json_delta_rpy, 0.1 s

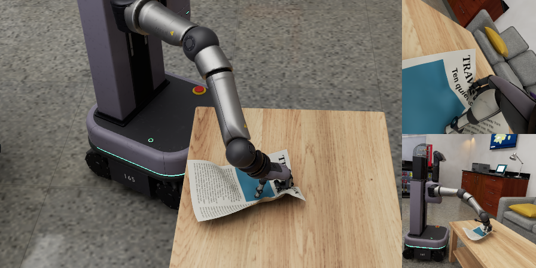R 598 -309 441, 1 2 -100, 65 76 2, 58, tips 14 -12 103, 13 80 106, 5 37 62, -8 34 56. Camera 1108 -1379 1699, -42 61 -67, 85 53 -5

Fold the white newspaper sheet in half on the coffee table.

{"arm": {"grip": 0.66}}
